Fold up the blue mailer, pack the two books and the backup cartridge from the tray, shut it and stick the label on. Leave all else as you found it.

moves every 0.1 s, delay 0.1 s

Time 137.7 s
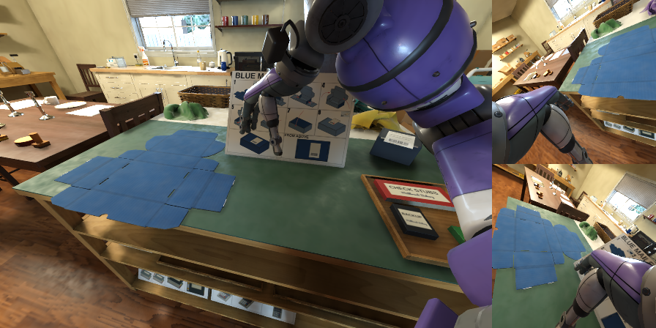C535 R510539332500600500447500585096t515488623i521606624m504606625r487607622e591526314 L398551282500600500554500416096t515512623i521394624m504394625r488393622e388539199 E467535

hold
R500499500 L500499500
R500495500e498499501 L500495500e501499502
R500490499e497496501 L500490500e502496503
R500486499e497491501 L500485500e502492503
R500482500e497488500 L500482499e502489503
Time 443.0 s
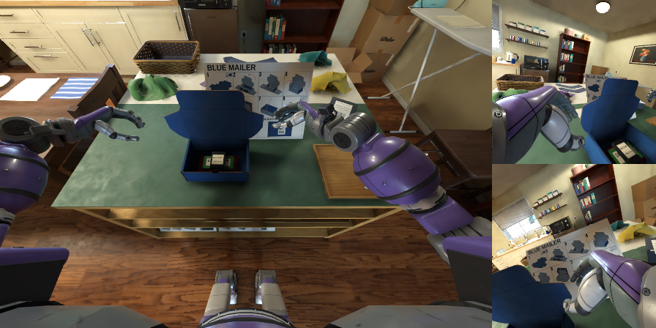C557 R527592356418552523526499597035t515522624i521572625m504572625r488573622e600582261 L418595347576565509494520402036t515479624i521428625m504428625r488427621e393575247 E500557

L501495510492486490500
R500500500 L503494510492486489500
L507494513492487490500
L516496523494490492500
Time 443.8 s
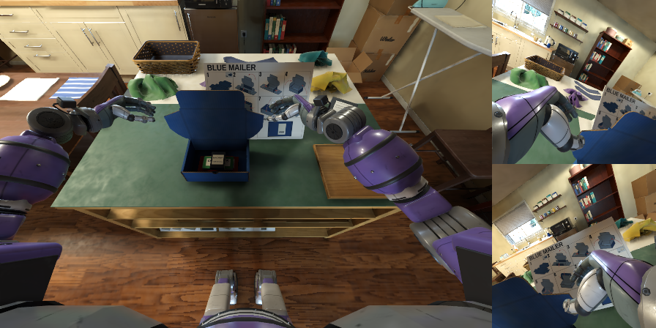C557 R525591360416550522526500597035t515522624i521572625m504572625r488573622e598582262 L427591360584550522525500403035t515478624i521428625m504428625r488427621e394575252 E500557

hold
hold
hold
R501501500
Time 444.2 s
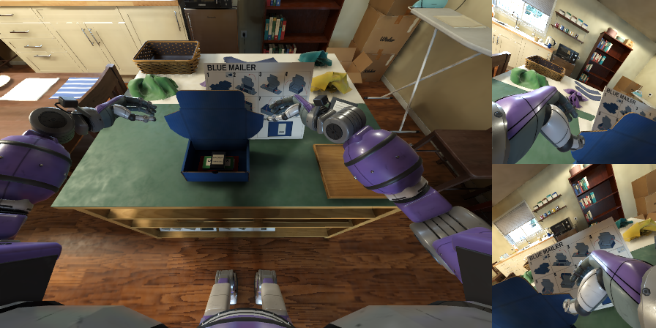C557 R525591360416550522526500597035t515522624i521572625m504572625r488573622e599582262 L427591360584550522525500403035t515478624i521428625m504428625r488427621e395575252 E500557

R501501500 L500500500
R501500501
hold
R500500500
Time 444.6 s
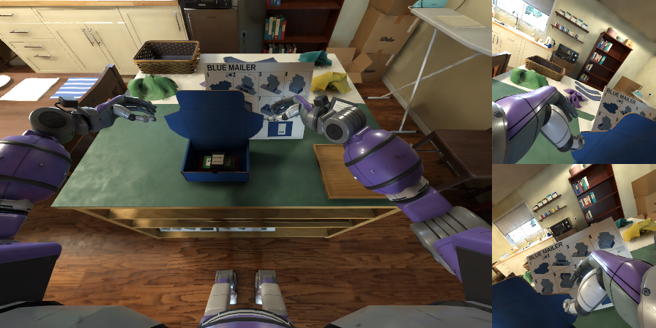C557 R526591360416550523526500597035t515522624i521572625m504572625r488573622e599582263 L427591360584550522525500403035t515478624i521428625m504428625r488427621e395575252 E500557

hold
R495503502t500504500i500496500m500496500r500495500 L505502502t500495500i500504500m500504500r500505500
R487507505 L513507505
R481511508t500504500i500496500m500496500r500495500 L519512508t500495500i500504500m500504500
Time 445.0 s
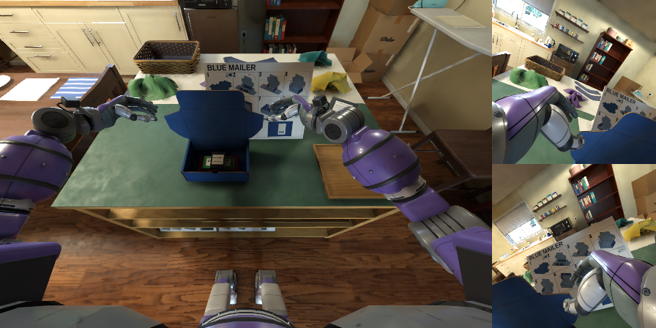C557 R523592361416550522526500597030t515524624i521569625m504569625r488569622e596583264 L429592361584550522525500403029t515475624i521431625m504431625r488431621e396576253 E500557

R479513509t500504500i500496500m500496500r500495500 L520513509t500496500i500504500m500504500r500505500
R484510507i500496500m500496500r500495500 L516509507t500496500i500504500m500504500
R492505503t500503500i500496500m500496500r500495500 Lt500496500i500504500m500504500r500505500e500500502
Rt500503500i500496500m500496500r500495500 Lt500496500i500505500m500504500r500505500
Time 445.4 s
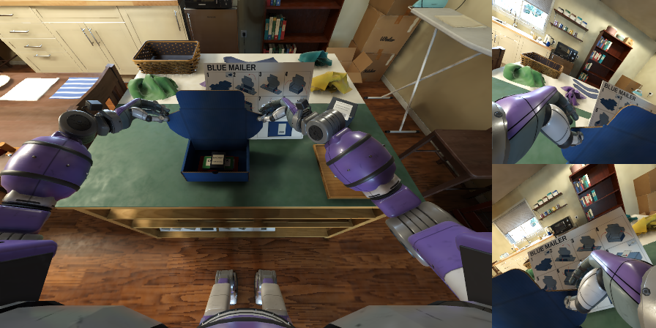C557 R517596364416550522526500597022t515528624i521565625m504565625r488563622e590586266 L436596364584550522525500403020t515470624i521435625m504435625r488436621e398578255 E500557

Rt500504500i500496500m500496500r500495500 Lt500496500i500505500m500504500r500505500
Ri500496500m500496500r500495500 Lt500496500i500505500m500504500r500505500
Rt499504500i500496500m500496500r500495500 Lt500496500i500505500m500504500r500505500
Rt499504500i500496500m500496500r500495500 Lt500496500i500505500m500504500r500505500
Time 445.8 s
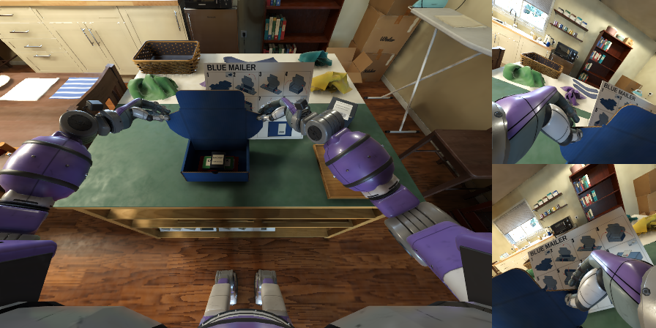C557 R517596364416550522526500597013t515532624i521560625m504560625r488557622e590586266 L435596364584550522525500403010t516466624i521441625m504440625r488442622e398578255 E500557

R500500500t500504500i500496500m500496500r500495500 Lt499495500i500505500m500505500r500505500
Rt500504500i500496500m500496500r500495500 Lt499500500i500505500m500505500r500505500
Rt500504500i500495500m500495500r500499500 Li500505500m500505500r500504500
Rt500499500i500495500m500495500 Li500504500m500505500
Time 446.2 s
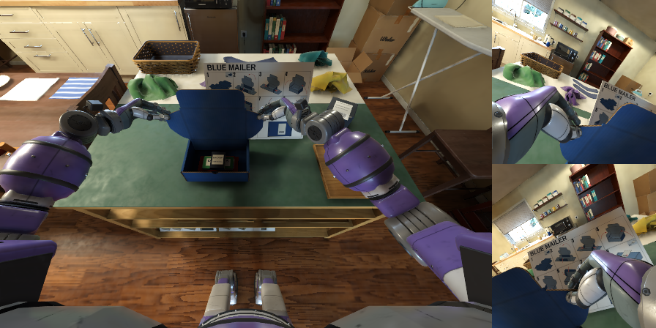C557 R517596364416550523526500597005t515535625i521555625m504555625r488553622e590586266 L435596364584550522525500403003t515465625i521447626m504446625r488447622e398578255 E500557

Rt500499500i500495500m500496500 Lt501492498i500503498m500500499
Rt501510497i500496498m500499499r500497499 Lt502482494i499507496m500502498
Rt502521493i499493496m500498498 Lt503473490i499511494m500504497r500503500
Rt502520493i499494496m500497497r500497499 Lt503475489i499513494m500507496r500504498
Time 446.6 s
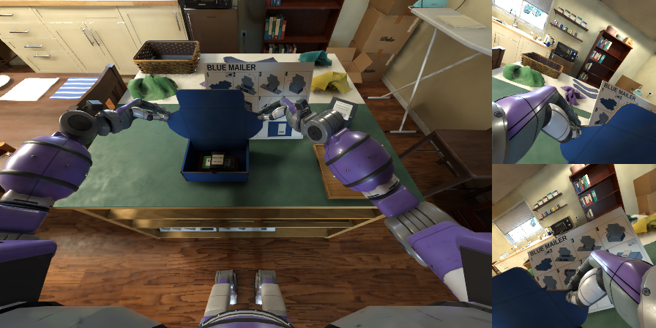C557 R517596364416550522526500597000t515538624i521551625m504553625r487553622e590586266 L435596364584550522525500403000t515461624i520448625m504447625r488448622e398578255 E500557

Ri499492496m500495497r501496498 L499500500t502477490i499514494r501506497
Rt502518493i500490496m501494497r501495498
Rt502520492i500488495 Lr501503499
Rt502522490i499488494m501493496 Lm501506497
